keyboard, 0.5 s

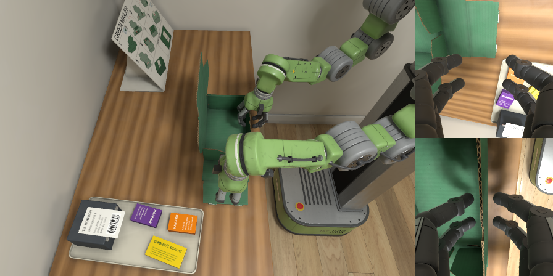R 156 807 610, -15 99 1, 99 15 -5, 24, tips 18 -20 147, 18 20 147, -18 20 147, -18 -20 146. L 52 686 309, -9 97 21, -8 21 -98, 55, tips 19 35 147, 18 -36 147, -18 -35 147, -18 35 147. Base. Camera 867, 0 83 55, 100 0 0

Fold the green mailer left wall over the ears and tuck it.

R> x19 thumb 0 6 0 index 0 -5 0 middle 0 -5 0 ring 0 6 0
